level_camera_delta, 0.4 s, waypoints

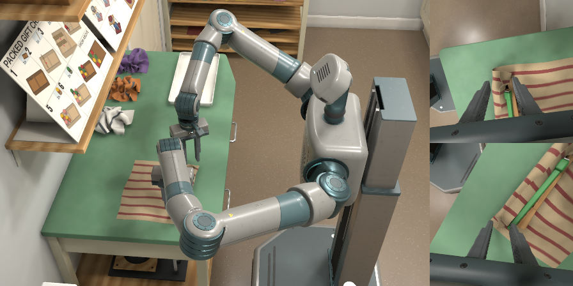R -108 1334 1325, 0 100 0, -94 0 -35, 36. L -152 1330 1104, 0 100 0, -99 0 10, 48. Base. Camera 2195, -1 69 73, 100 2 0

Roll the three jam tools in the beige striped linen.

R501504498500442500500 L494504496500500500500 B500500500
